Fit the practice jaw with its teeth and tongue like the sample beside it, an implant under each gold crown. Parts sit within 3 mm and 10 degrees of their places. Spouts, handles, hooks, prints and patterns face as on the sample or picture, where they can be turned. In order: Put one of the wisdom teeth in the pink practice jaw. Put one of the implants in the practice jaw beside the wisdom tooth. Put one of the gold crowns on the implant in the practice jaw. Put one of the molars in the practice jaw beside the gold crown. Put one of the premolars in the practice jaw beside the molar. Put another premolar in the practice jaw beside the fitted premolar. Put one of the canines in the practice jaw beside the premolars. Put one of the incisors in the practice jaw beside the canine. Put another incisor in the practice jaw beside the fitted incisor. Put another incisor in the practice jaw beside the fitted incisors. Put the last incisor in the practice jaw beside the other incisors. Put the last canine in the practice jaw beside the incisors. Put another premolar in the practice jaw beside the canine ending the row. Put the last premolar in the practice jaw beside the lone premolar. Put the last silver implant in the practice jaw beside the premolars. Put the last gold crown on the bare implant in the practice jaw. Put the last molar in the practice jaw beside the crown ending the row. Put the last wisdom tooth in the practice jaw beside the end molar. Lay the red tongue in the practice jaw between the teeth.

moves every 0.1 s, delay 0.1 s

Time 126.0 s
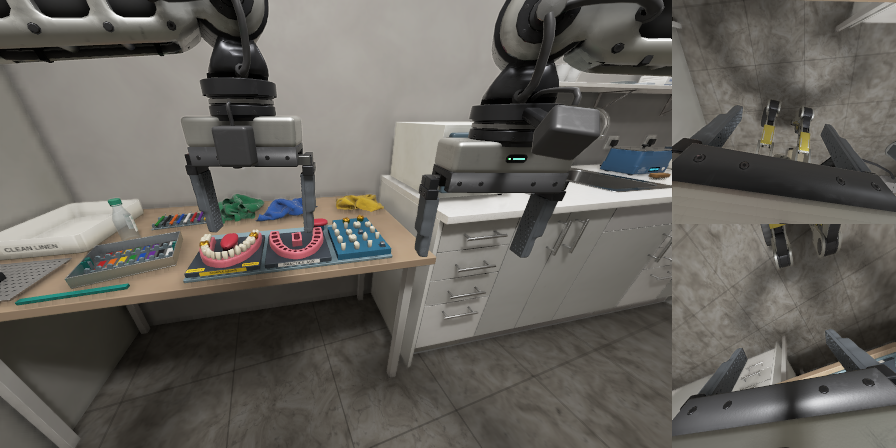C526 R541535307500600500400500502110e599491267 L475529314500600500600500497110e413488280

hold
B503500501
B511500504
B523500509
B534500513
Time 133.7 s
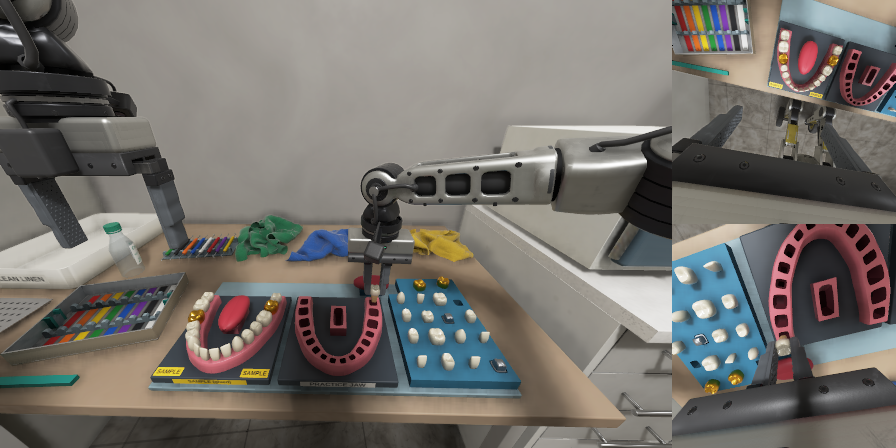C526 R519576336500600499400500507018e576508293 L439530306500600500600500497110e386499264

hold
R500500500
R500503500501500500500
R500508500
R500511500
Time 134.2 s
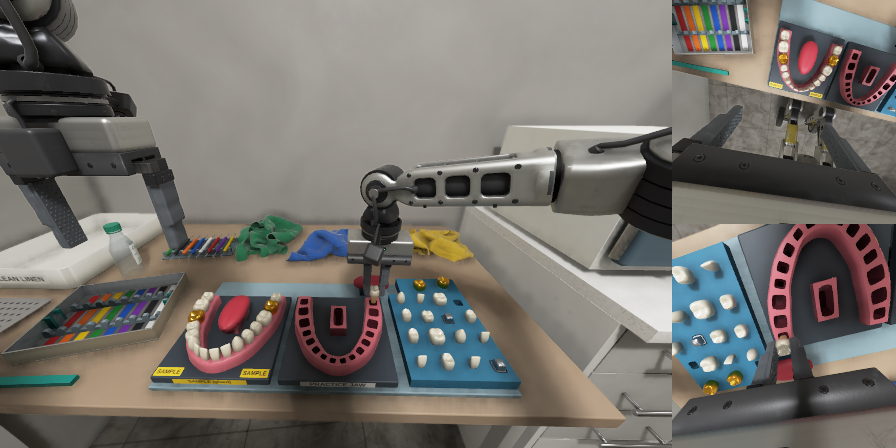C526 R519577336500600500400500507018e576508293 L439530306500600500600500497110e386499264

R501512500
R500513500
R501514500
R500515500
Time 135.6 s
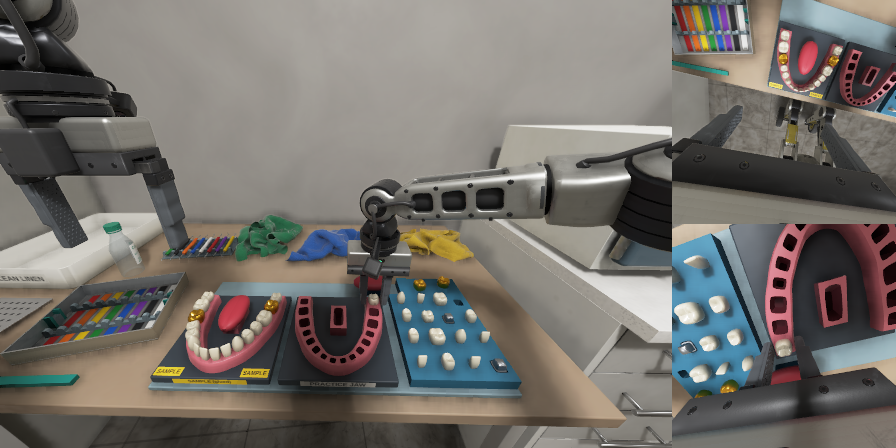C526 R519582336500600500400500507029e576511294 L439529306500600500600500497110e386499264

R500498500
R500492500
R502484500
R509475499e507486492
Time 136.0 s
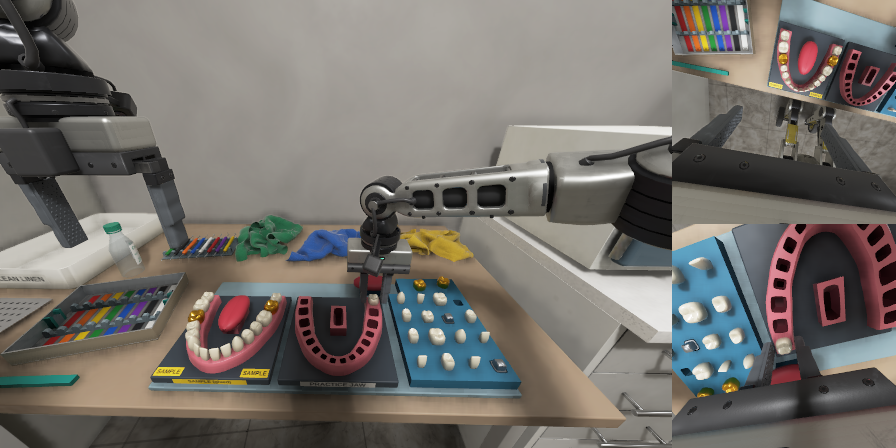C526 R519580335500600500400500507029e576511294 L439529306500600500600500497110e386499264

R519472496500500500497e515484488
R533482493500499500500e528490484
R544496491500499500495
R550507491500499500500
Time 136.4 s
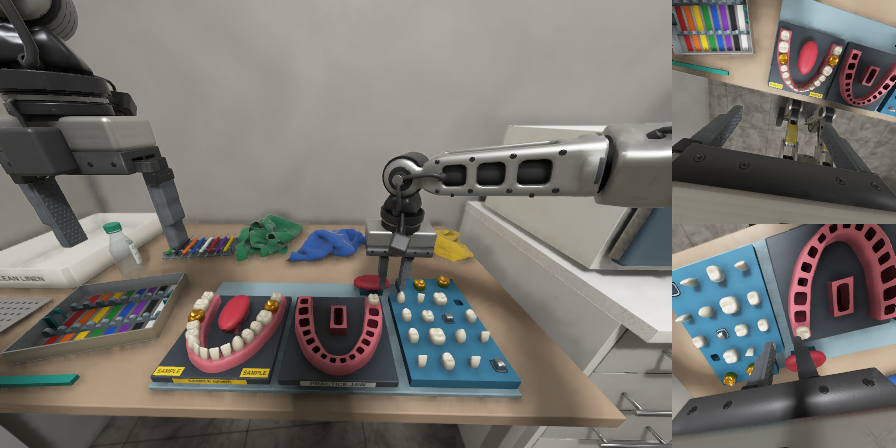C526 R529571333500600500400500506022e583505290 L439529306500600500600500497110e386499264

R549511491500498500500
R544515491
R538516492
R527515494499499499500e517506488
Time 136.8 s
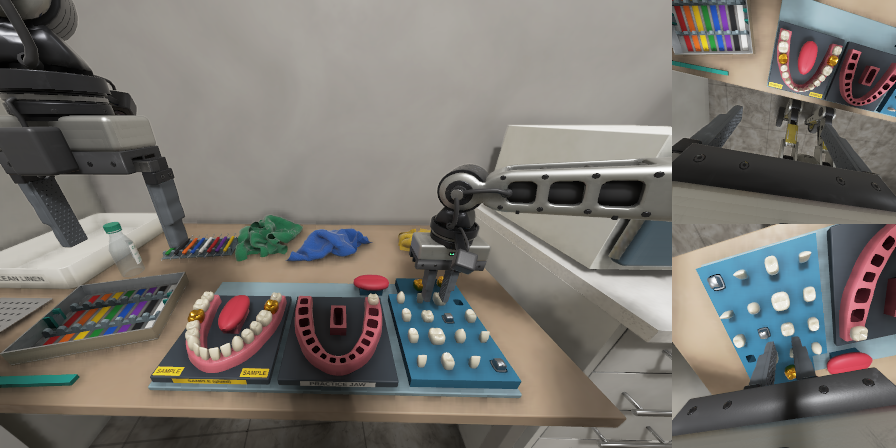C526 R549576329499600501400499504022e599509281 L439529306500600500600500497110e386499264

R516513497
R507507499
R503503500500500500500
hold
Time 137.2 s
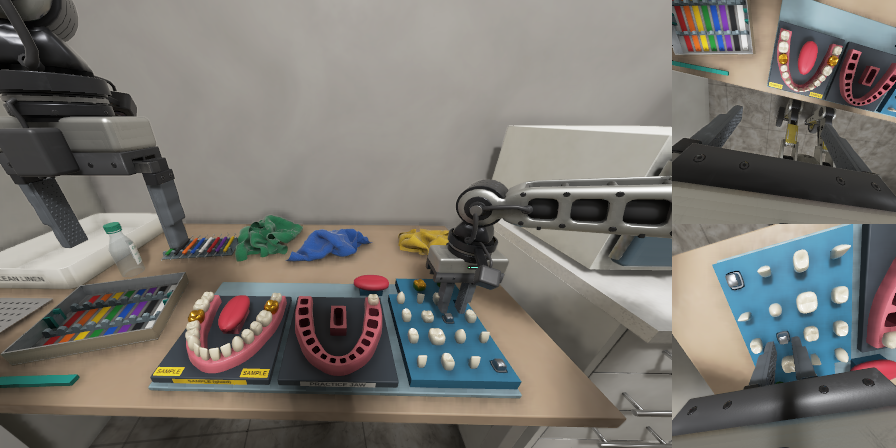C526 R555581328500600500400500503022e604511277 L439529306500600500600500497110e386499264

hold
R499505500
R500510500
R500512499
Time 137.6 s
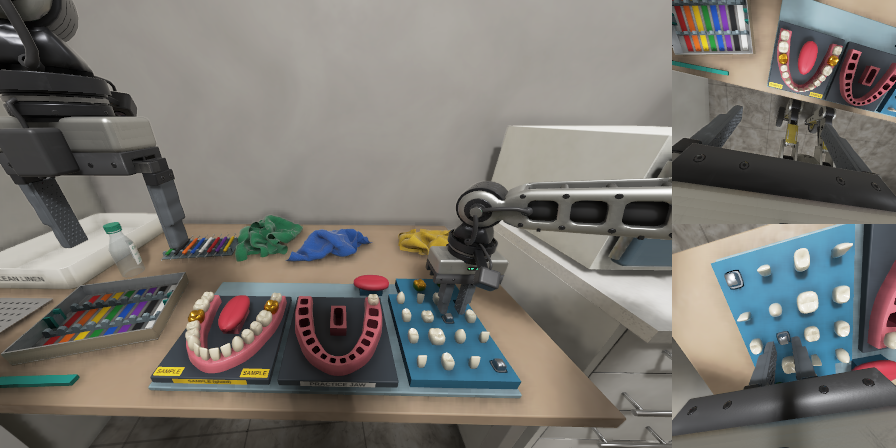C526 R555582328500600500400500503022e604512277 L439529306500600500600500497110e386499264

R500511500
R500508500
R500505500
hold
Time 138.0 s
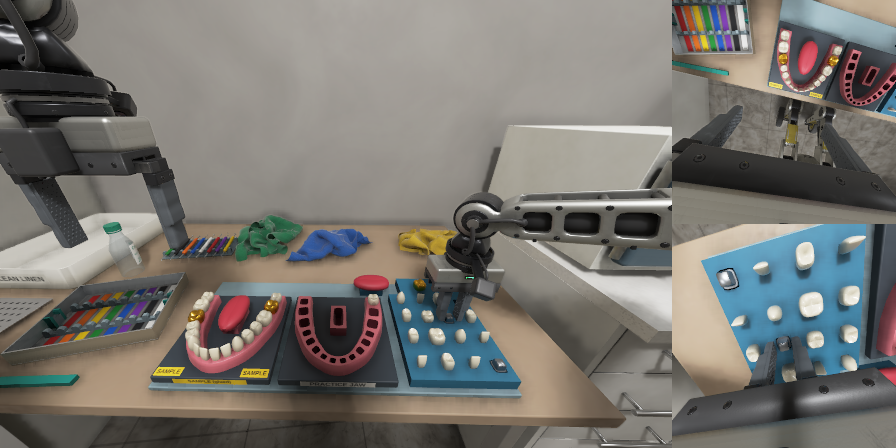C526 R555586328500600500400500503022e604514278 L439529306500600500600500497110e386499264

hold
R500500500500500500478
hold
hold
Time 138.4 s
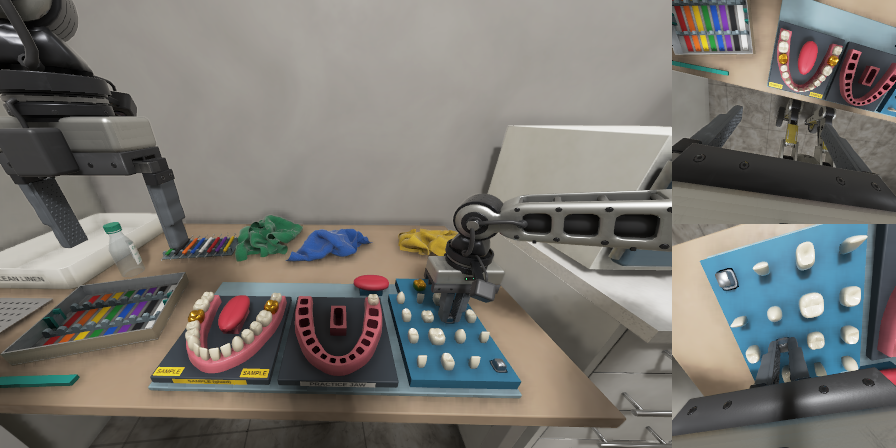C526 R555586328500600500400500503013e604514278 L439529306500600500600500497110e386499264

hold
R500499500
R500491500
R499483500
R498476500500501500500
R494474500500502500500
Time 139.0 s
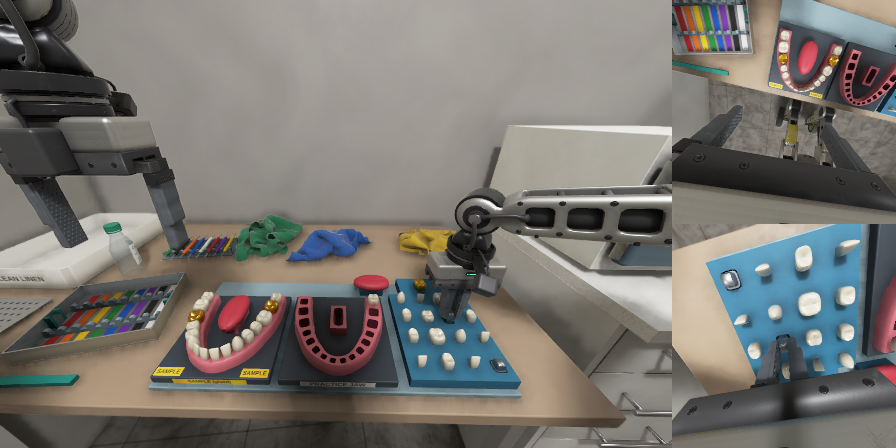C526 R555583328500600500400500503013e604513277 L439529306500600500600500497110e386499264

R477479501500503500500e485486507
R460487502500504500500e474486516
R449495502500505500500e466489522
R446499501500505500500e463494523
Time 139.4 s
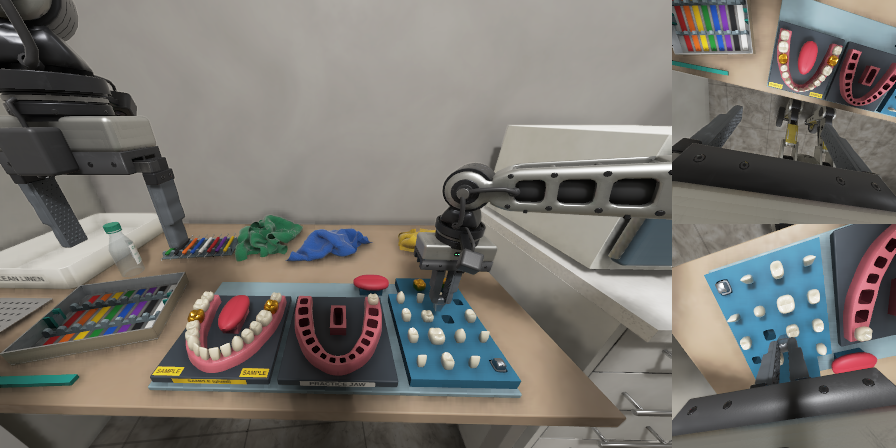C526 R546574328500600500400500507013e598507280 L439529306500600500600500497110e386499264

R448502501500505500500e462496521
R453504501500505501500e465498517
R465505501500504501500
R477505500500503500500
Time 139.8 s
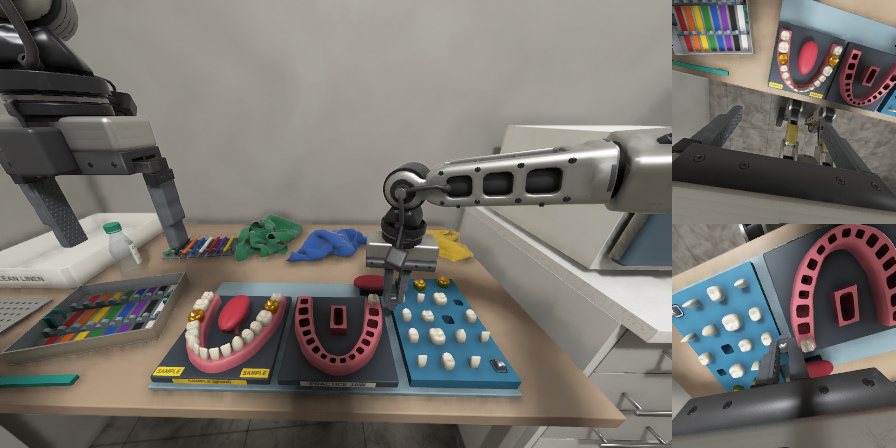C526 R524574329500600500401500515013e583505289 L439529306500600500600500497110e386499264

R489503500
hold
R500500500500500501500
hold
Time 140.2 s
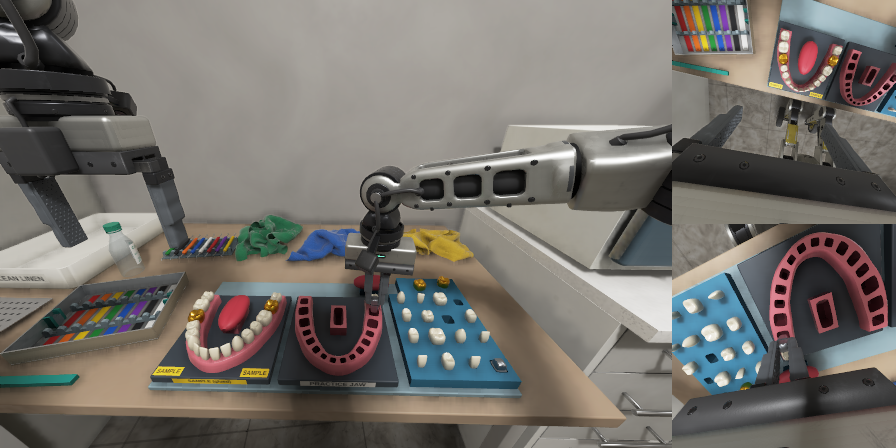C526 R518576329500600500402500517013e577506292 L439529306500600500600500497110e386499264

hold
R501504500
R501508500
R501511500
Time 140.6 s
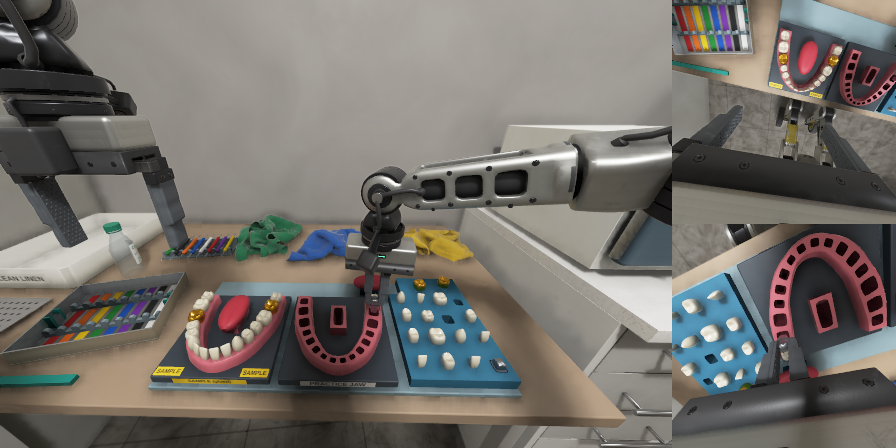C526 R518576329500600500402500517013e578506292 L439529306500600500600500497110e386499264

R500512500
R500513500
R500513500
R500515500
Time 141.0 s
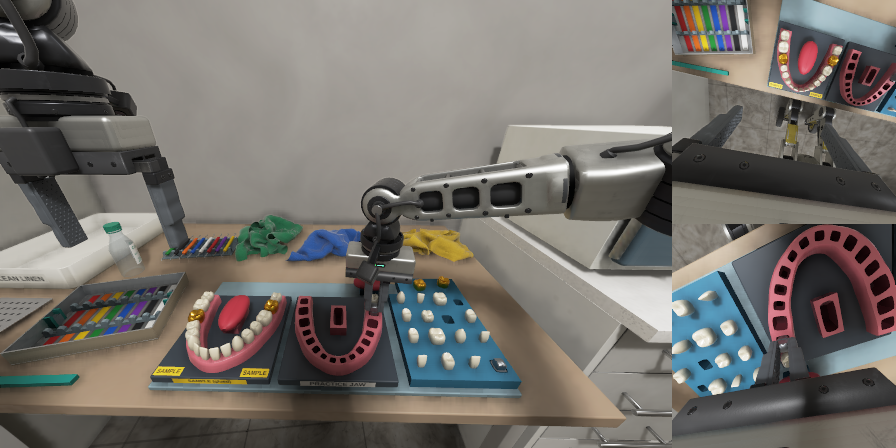C526 R518581329499600500402499517013e578508293 L439529306500600500600500497110e386499264

R500514500
R500515500
hold
hold
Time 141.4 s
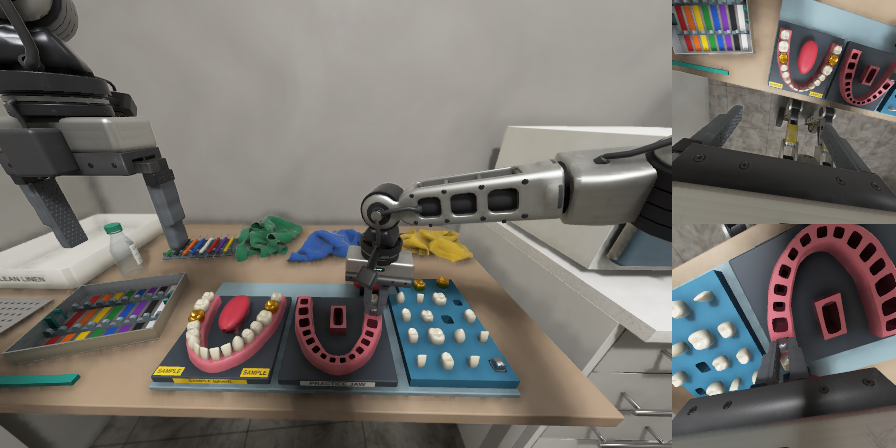C526 R518582330500600501402500518013e578509294 L439529306500600500600500497110e386499264

hold
R500508500
R500502500499500500510
R500501500499500500508
R500500500500500500500
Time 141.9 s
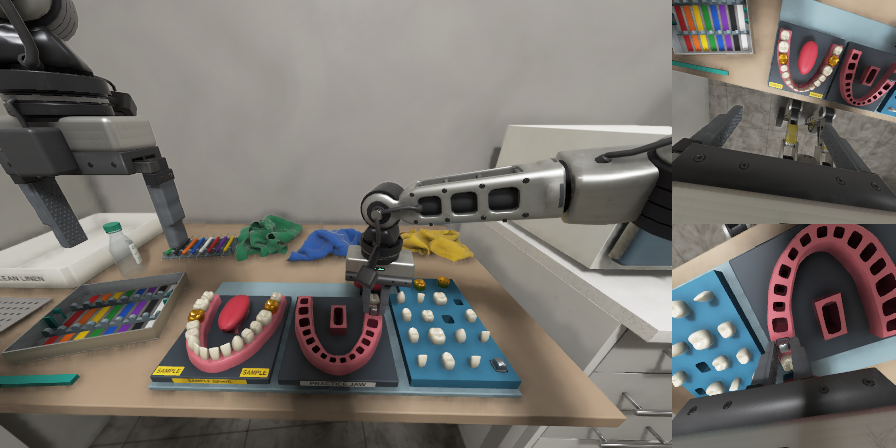C526 R518582329500600500402500518023e578509293 L439529306500600500600500497110e386499264

hold
R500498500
R501492500500501500500
R503484502500503500508e501490496
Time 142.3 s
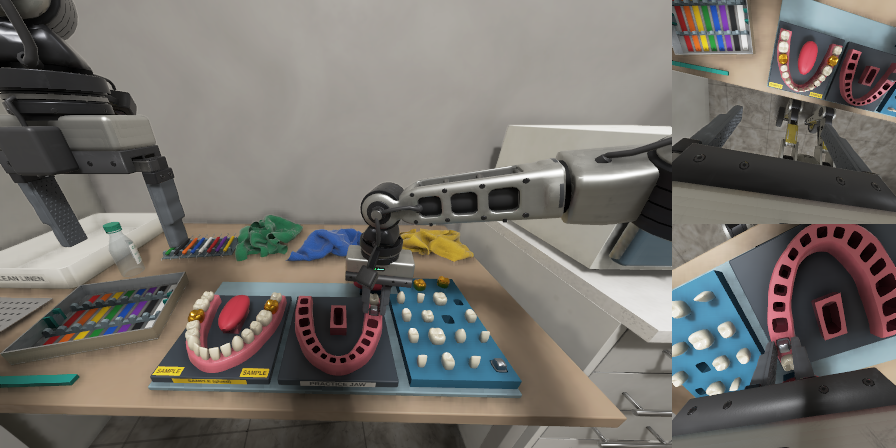C526 R518582329500600500402500518021e578509293 L439529306500600500600500497110e386499264

R514479508500506500500
R527480514500509500507
R537487519500511500500
R541496522500511500500
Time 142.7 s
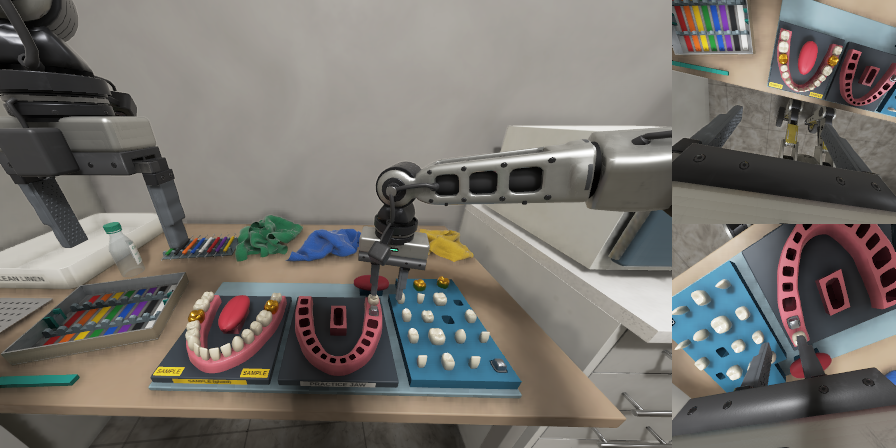C526 R526574333500600500404500528035e581506290 L439529306500600500600500497110e386499264

R542503523500511500500
R542506523500511500500
R542508522500511500500e512507496
R542509522500510500500e509507498
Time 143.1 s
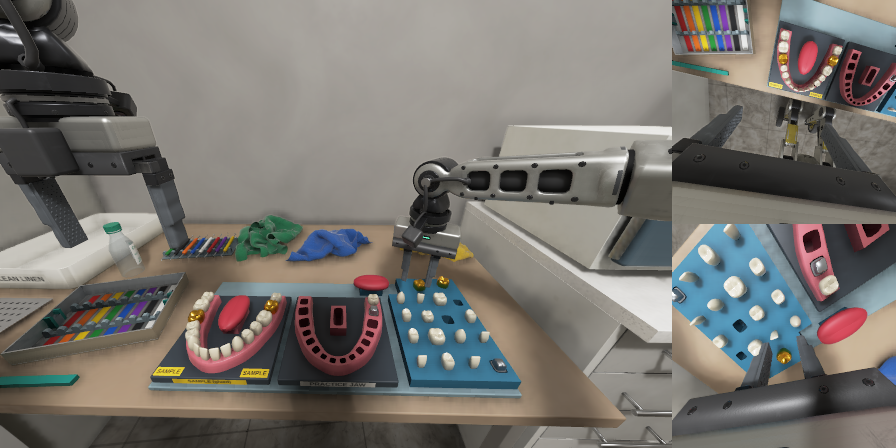C526 R544575343499600500410499543035e589509288 L439529306500600500600500497110e386499264

R539510521500510499500
R535511519500510499500
R527510515500509500500
R518508510500506500500
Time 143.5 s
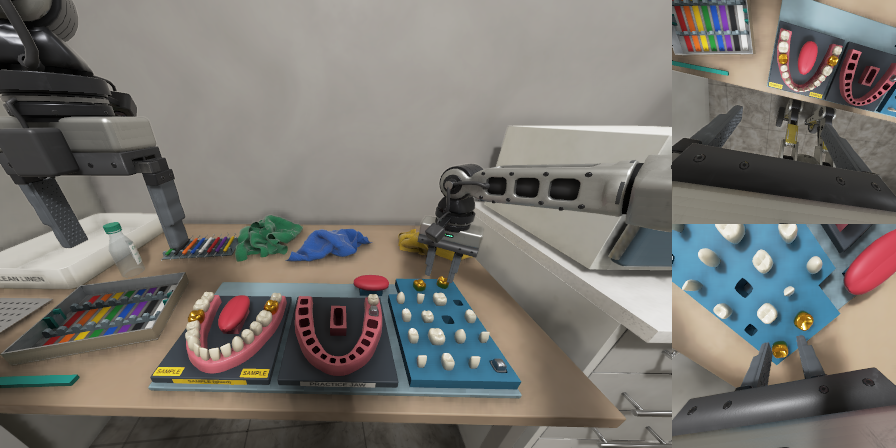C526 R560579351500600500417500556035e592512287 L439529306500600500600500497110e386499264

R509504505501503500500
hold
hold
hold
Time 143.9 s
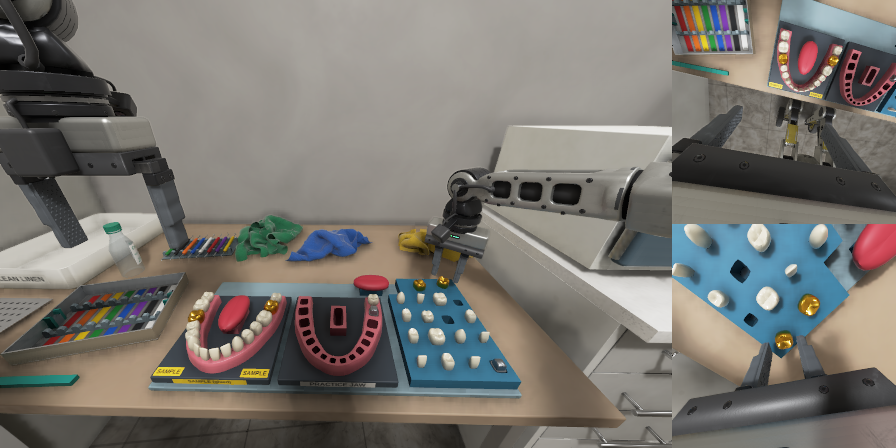C526 R563581353499600500419499559035e593515288 L439529306500600500600500497110e386499264

R500505500
R500509500500501499500
R500512500
R499511500
R500508500
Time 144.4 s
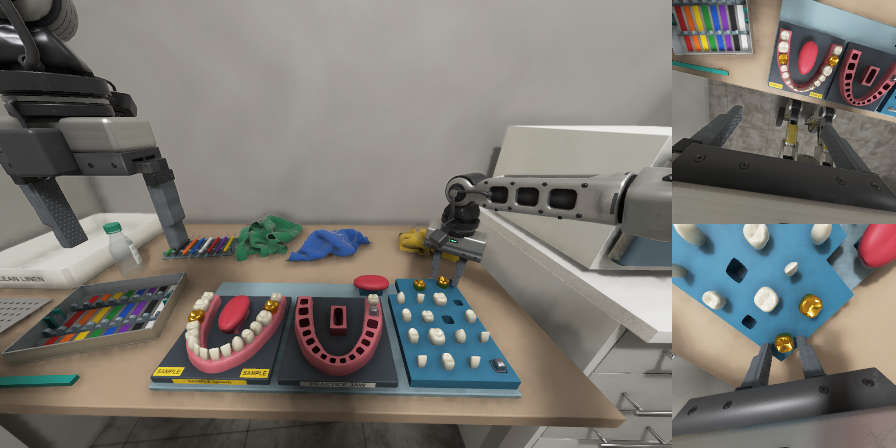C526 R563584353500600500420500560035e592516288 L439530306500600500600500497110e386499264

R500504500
hold
R500501500
R500500500500500500464
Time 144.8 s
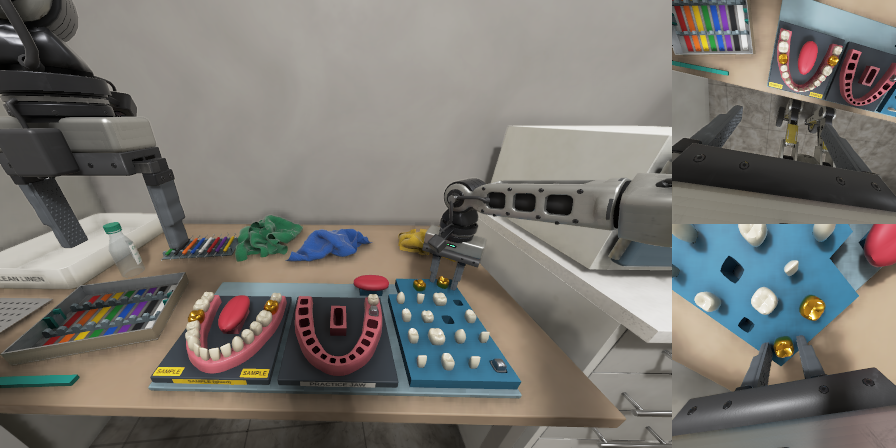C526 R563586353500600500420500560035e593517288 L439530306500600500600500497110e386499264

hold
hold
R500500500
R498496499500499500500
R495488497500497500500
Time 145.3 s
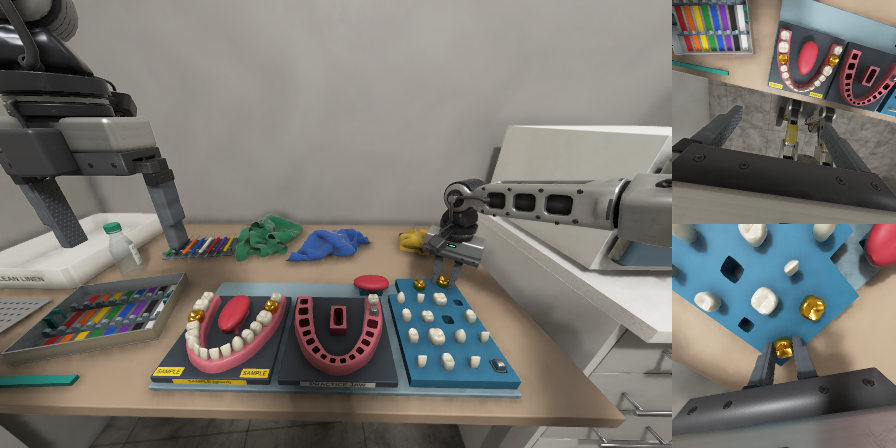C526 R563586353500600500420500560024e593517288 L439530306500600500600500497110e386499264

R485482492500493500500
R470482484499490500500
R458484478499488500500e492485499
R452487474500487500500e489484500
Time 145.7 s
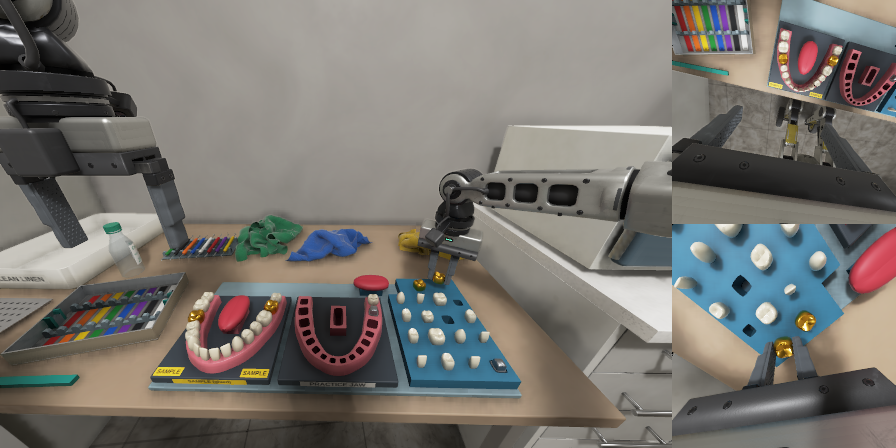C526 R556580349500600500415500552024e592513288 L439529306500600500600500497110e386499264

R450490473500487501500e486486502
R450492473500487501500
R451494475500487500500
R454498476499488500500
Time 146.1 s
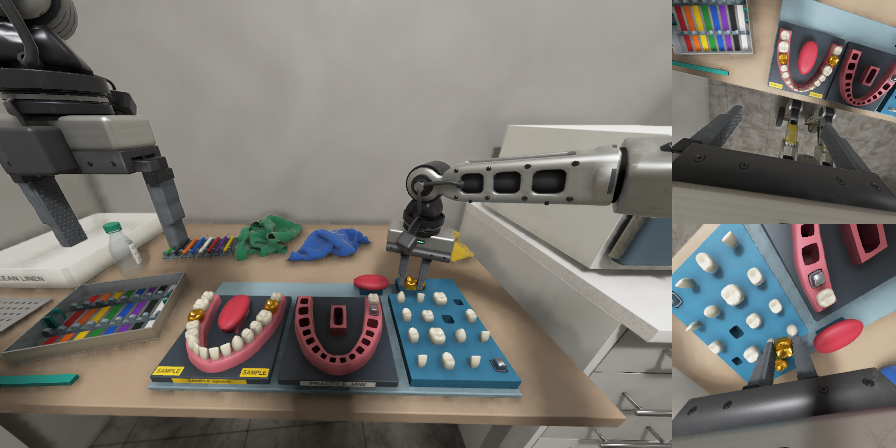C526 R536575338500600501406500535024e586507288 L439529306500600500600500497110e386499264

R462501479499489500500
R473505485500491501500
R485505492500494501500
R494503497
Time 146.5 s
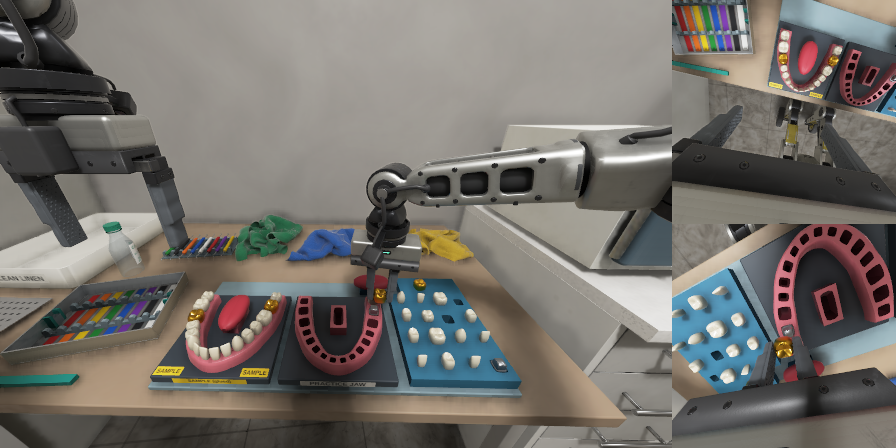C526 R519575330500600500402500520024e579506291 L439529306500600500600500497110e386499264

R499501500
hold
hold
R500500500
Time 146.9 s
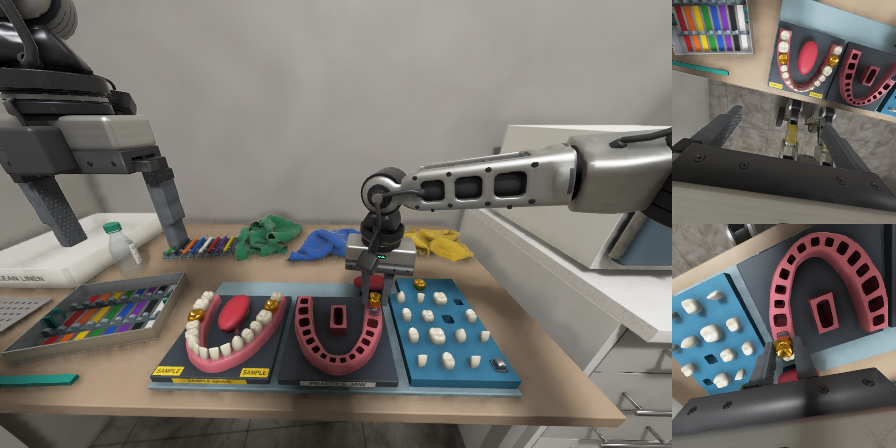C526 R518576329500600500402500518024e578506292 L439529306500600500600500497110e386499264

hold
R500503500
R500507500
R500510500
R500511500
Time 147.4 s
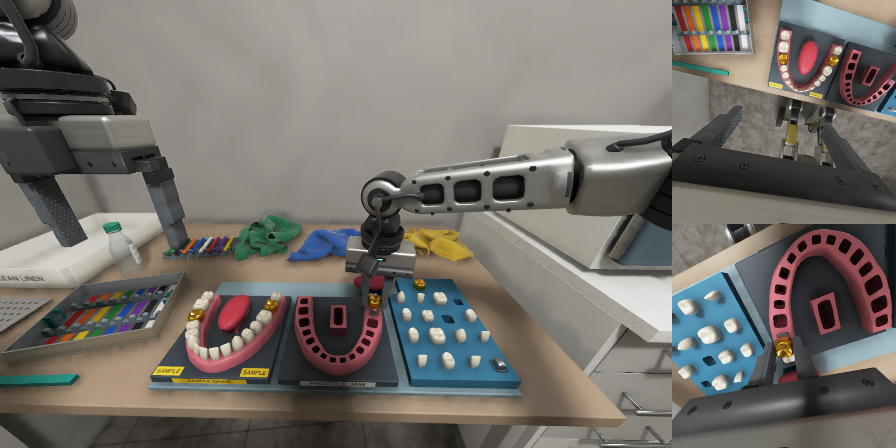C526 R518578329500600500402500518024e578507292 L439529306500600500600500497110e386499264

R500511500
R500511500e498501501
R500512500
R500512500
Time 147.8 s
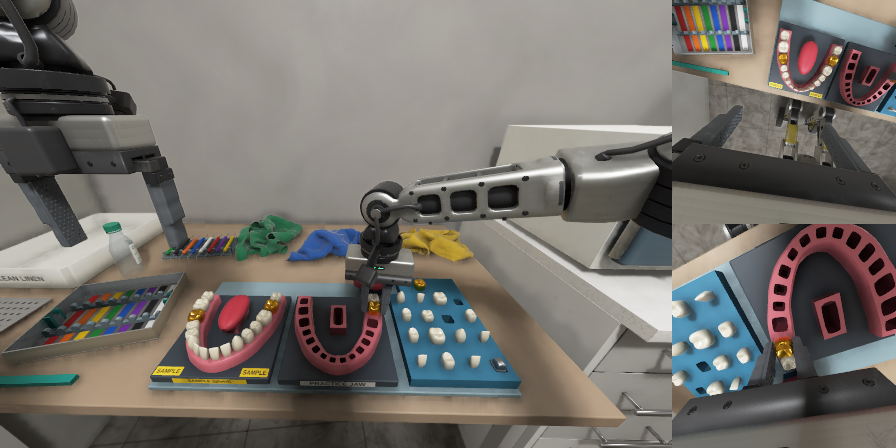C526 R518582330500600500402500518024e577508293 L439529306500600500600500497110e386499264

R500513500
hold
hold
R500507500
R500502499499500500510
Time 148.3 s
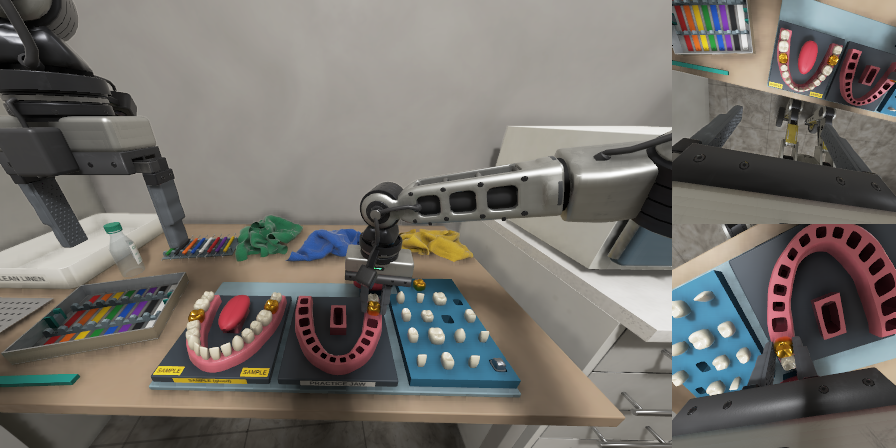C526 R518582330500600501402500518024e577508293 L439529306500600500600500497110e386499264

R500501499
R500497500
R500489500
R502480500
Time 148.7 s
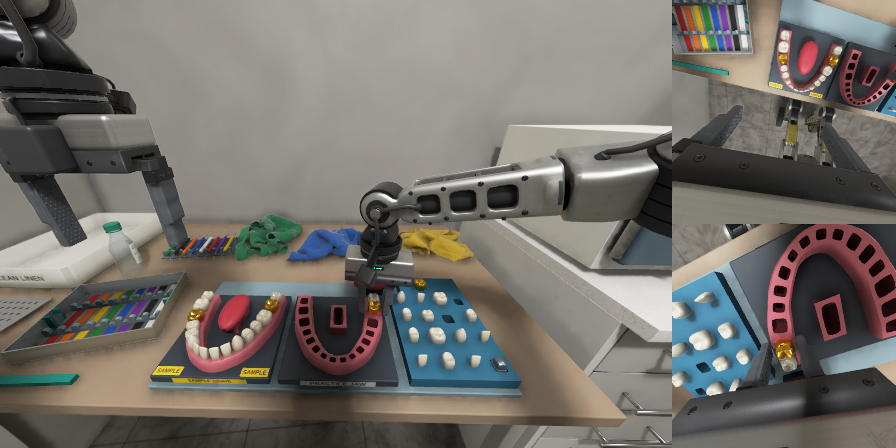C526 R518581329500600500402500518034e577508293 L439529306500600500600500497110e386499264

R509470497501498500500
R518467492500496500500
R532484485500495500500
R543506481500494500500e540501479
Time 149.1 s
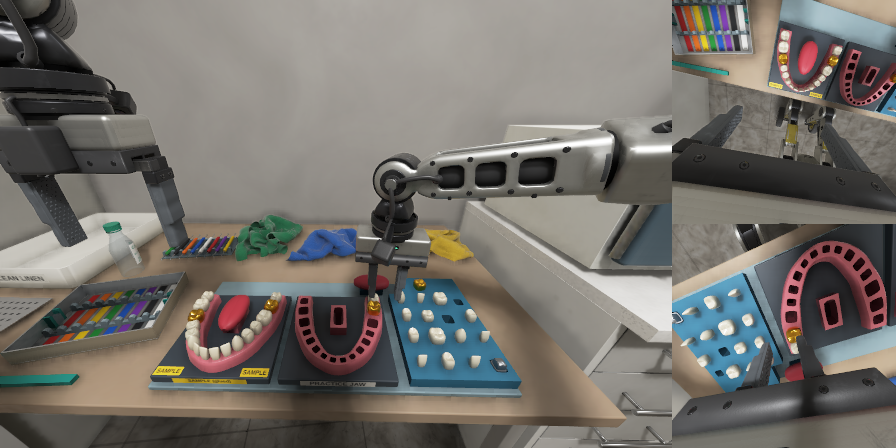C526 R523570327500600500401500514034e582504289 L439529306500600500600500497110e386499264

R545520480500493500500
R539523482500493500500
R529520486499495499500
R519515491499497499500
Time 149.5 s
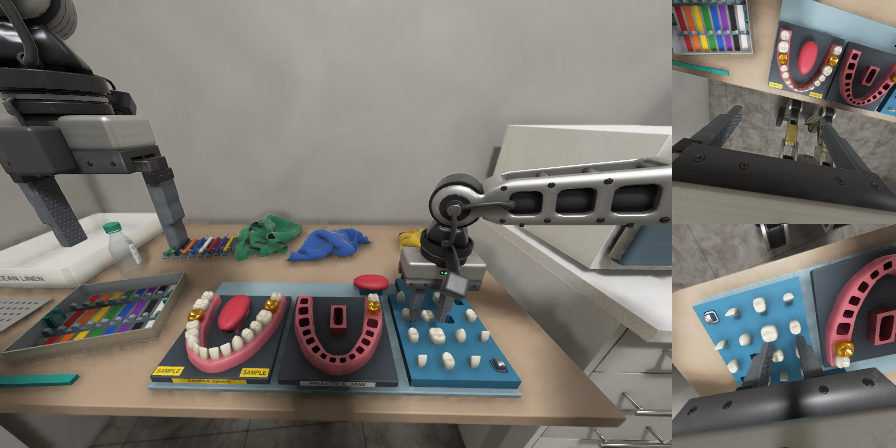C526 R541577319500600501400500504034e598506280 L439529306500600500600500497110e386499264

R509508496500498500500
R503503499
hold
hold
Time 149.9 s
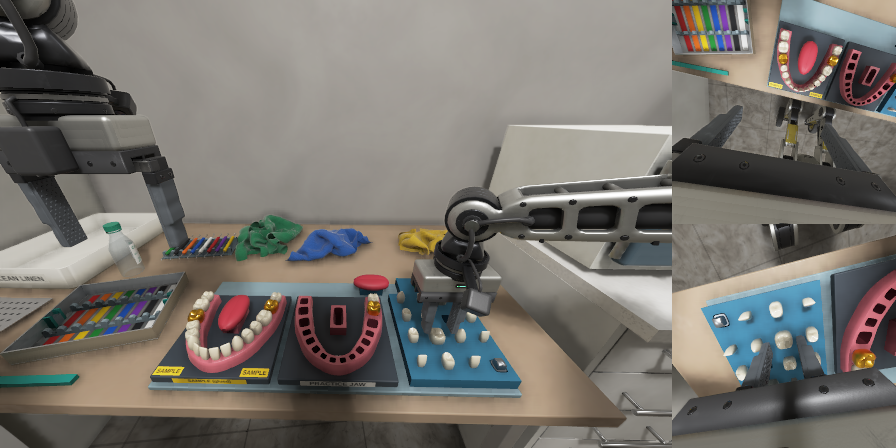C526 R544580317500600500400500502034e603509277 L439529306500600500600500497110e386499264

R500505500
R500510500499501500500
R500512499
R500511500500501500500
R500508500
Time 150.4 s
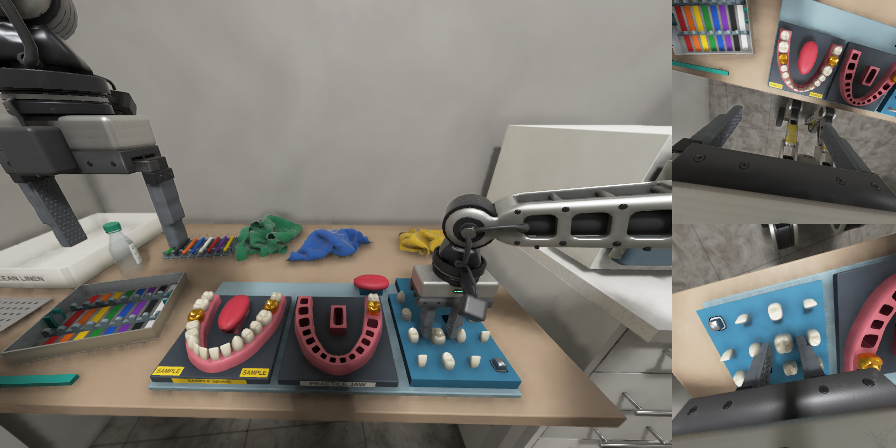C526 R544584317500600499400500503034e602510278 L439529306500600500600500497110e386499264

R500504500
hold
R500501500
R500501500500500500465
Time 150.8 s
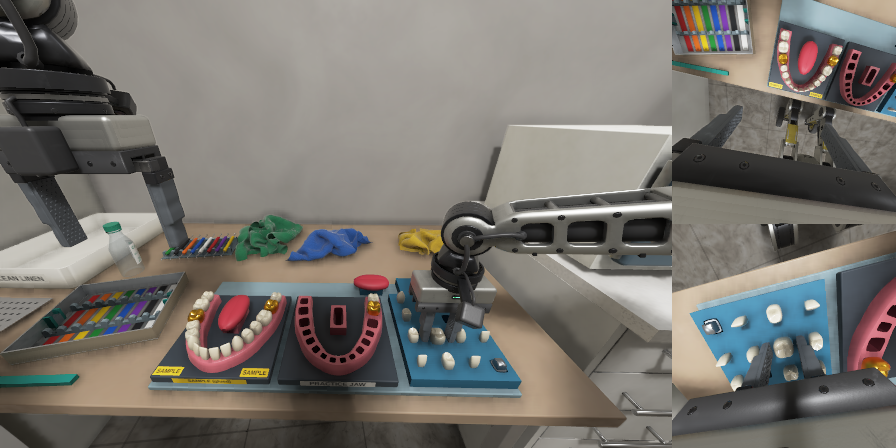C526 R544586317500600500400500503034e602511279 L439529306500600500600500497110e386499264

hold
hold
hold
R500495500
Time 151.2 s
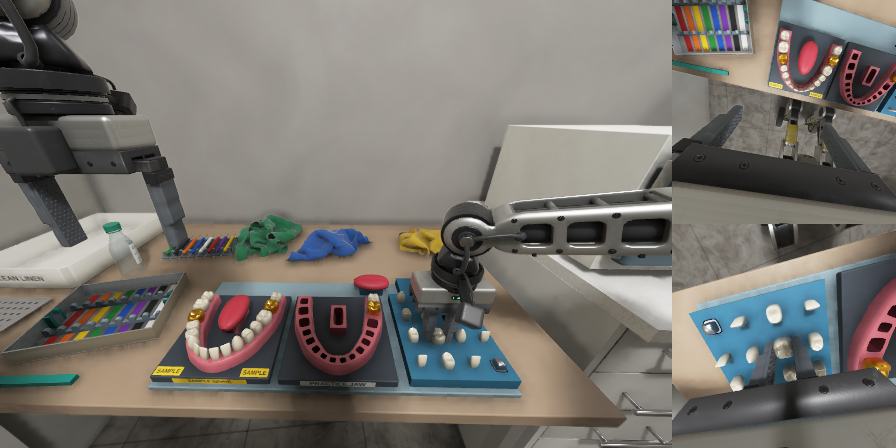C526 R544586317500600500400500503023e602511279 L439529306500600500600500497110e386499264

R500486500e499491497
R498474501500502500500
R493464502500506500500
R480466504500509500500
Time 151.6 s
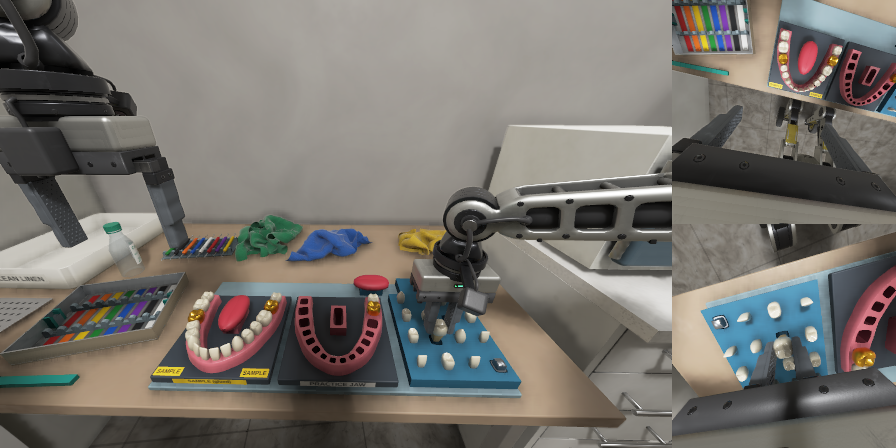C526 R543578317500600500400500506022e602509278 L439529306500600500600500497110e386499264

R462477507500510499500
R451492509500511499500e458487524
R449506510500511500500e455493524
R458514508500510501500
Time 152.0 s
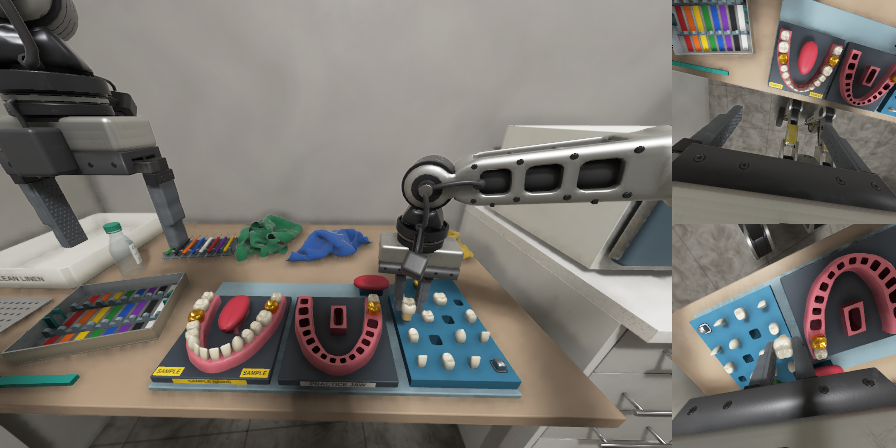C526 R527571320501600500402501521022e591503284 L439529306500600500600500497110e386499264

R470515506500508501500
R483510503501505501500
hold
hold
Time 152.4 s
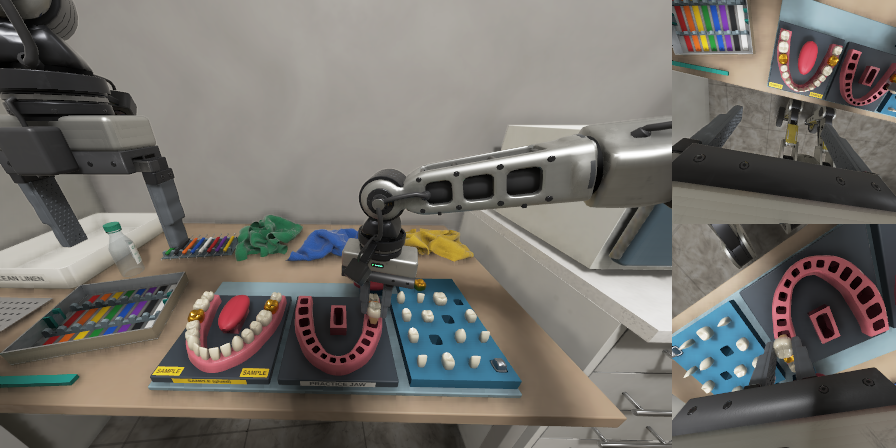C526 R516576322500600500405500530022e578503290 L439529306500600500600500497110e386499264

hold
hold
R500504500
R500508500
R500511500
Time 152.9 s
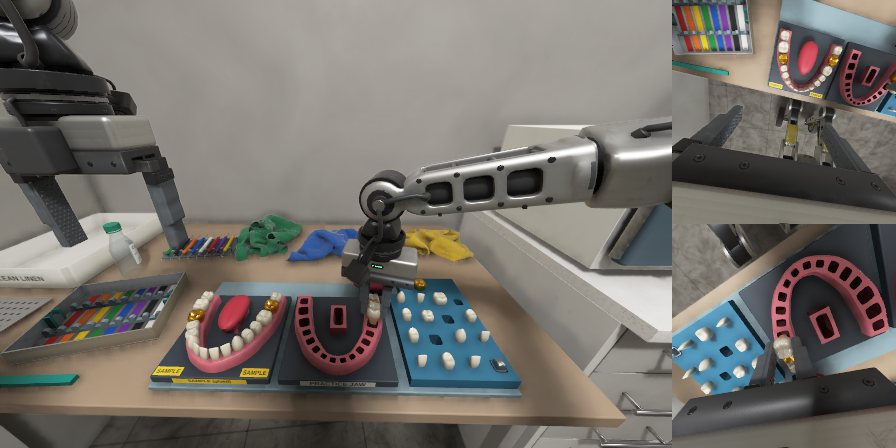C526 R516576322500600500405500530022e579503290 L439529306500600500600500497110e386499264

R500512500
R500513500
R500513500
R501516500
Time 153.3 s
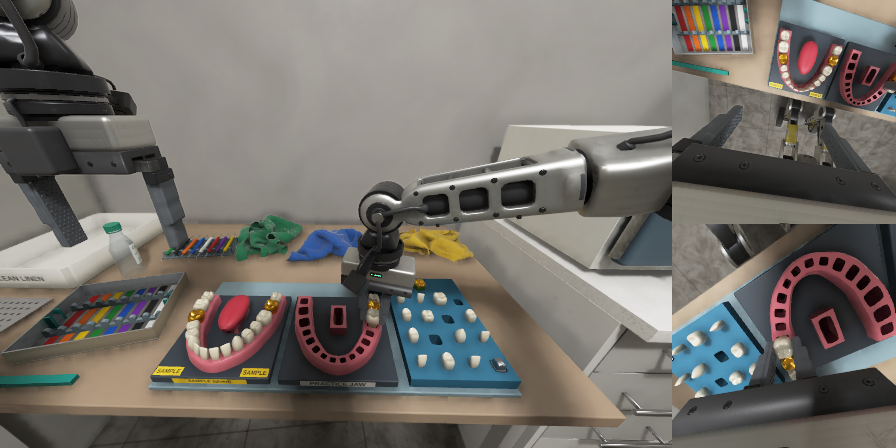C526 R516580323500600500405500530022e578505292 L439529306500600500600500497110e386499264

R501516500
R501514500
hold
hold
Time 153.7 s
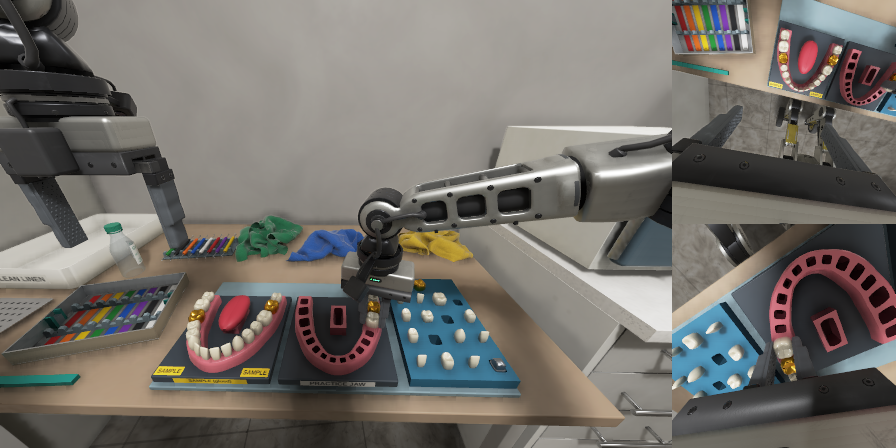C526 R516582323500600501405500530023e578506292 L439529306500600500600500497110e386499264

hold
R500508500
R500503500499500500510
R500501500
R500497500
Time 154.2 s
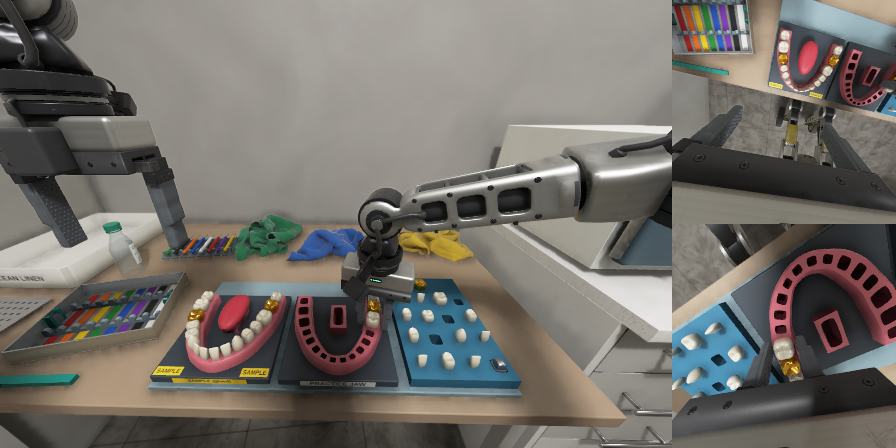C526 R516582322500600500405500530033e578506292 L439529306500600500600500497110e386499263

R500489500
R501482500500501500500e501489495
R504476501500508500500e503485492
R509475501500515500500
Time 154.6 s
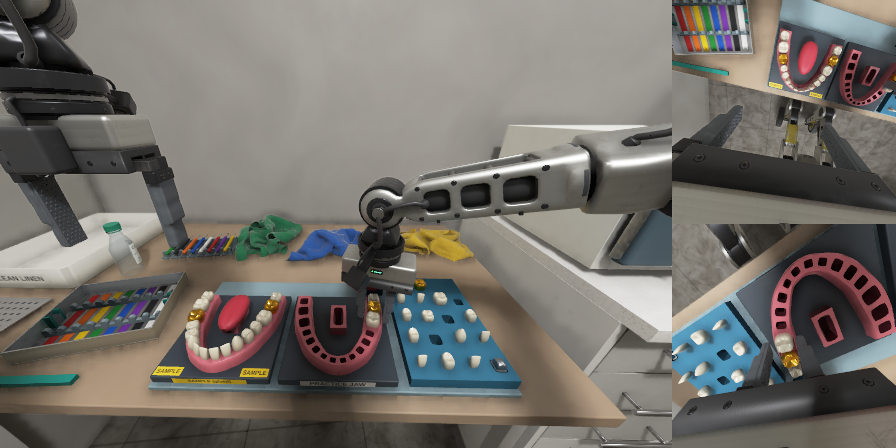C526 R517577322500600500405500532033e578505291 L439529306500600500600500497110e386499264

R517479502500519500500
R524485503500520500496
R528492504500520500500
R529498504500519500500
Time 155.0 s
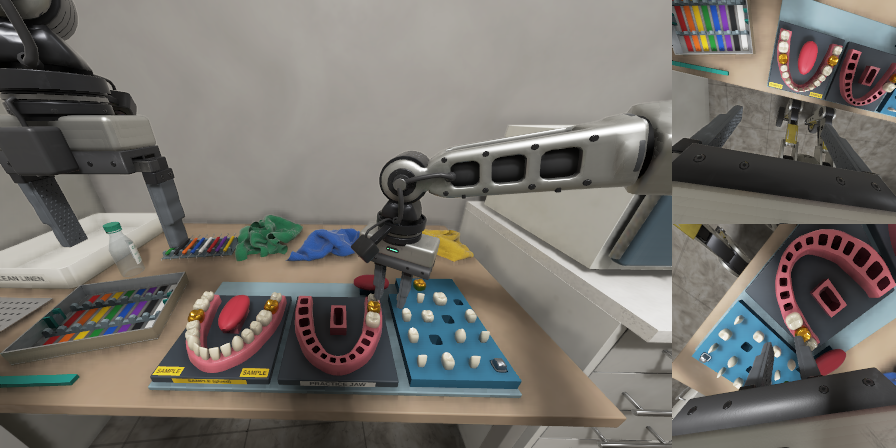C526 R524569323500600500418500557029e583500286 L439529306500600500600500497110e386499264

R530501503500519500500
R530504503500519500500e517499489
R530506504500519500500
R529507504500519499500
